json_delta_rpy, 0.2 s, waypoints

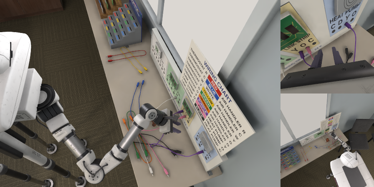R 848 -111 904, 70 -14 -70, -19 -98 0, 32. Base. Camera 609 -462 1850, 6 52 -85, 99 -12 0

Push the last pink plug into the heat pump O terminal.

{"arm": {"position": {"x": -14.5, "y": -29.1, "z": -4.0}, "rotation": {"roll": 0.0, "pitch": 0.0, "yaw": -9.5}}}
